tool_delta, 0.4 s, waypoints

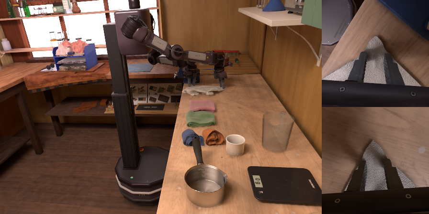R 405 617 1642, 20 98 5, 23 0 -97, 28. L 189 618 1721, -3 100 9, 92 -1 38, 28. Base. Camera 1514, -3 42 91, 100 7 0

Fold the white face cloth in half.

R497500505500500500489 L499502504501501500488 B500499500
